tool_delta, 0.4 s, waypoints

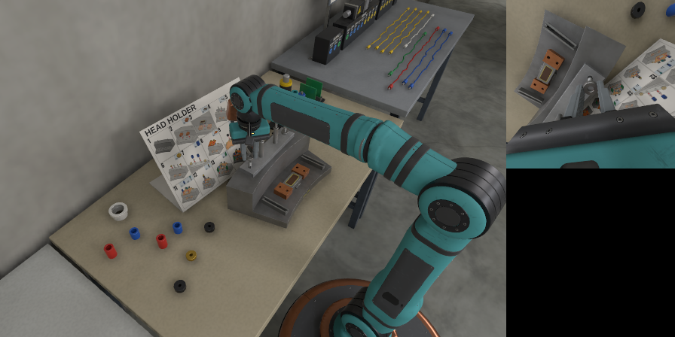R -7 761 795, 0 100 1, -97 0 -24, 24. Base. Camera 949, 0 72 70, 100 -1 0

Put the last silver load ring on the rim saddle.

R500500504500500500476 B500500500
